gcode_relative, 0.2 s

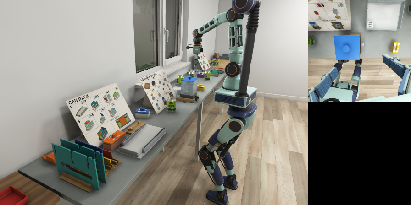R 393 -99 294, 0 1 -100, 43 -90 -1, 138. Base. Camera -420 1472 620, 59 -72 -35, -78 -63 -2

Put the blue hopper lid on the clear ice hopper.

G91 G1 X-5.7 Y-16.4 Z2.3
